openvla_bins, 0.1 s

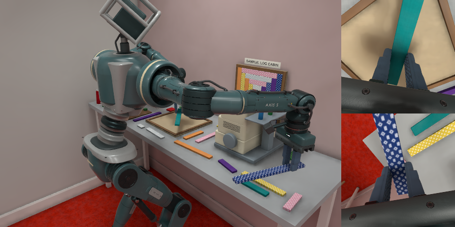R 375 160 821, 3 93 37, -32 -34 88, 23. L 48 -14 1455, 3 93 36, -99 -1 10, 23. Base. Camera 610, -3 -93 -36

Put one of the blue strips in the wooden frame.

128 128 128 128 128 128 0 128 128 128 128 128 128 0 128 142 128
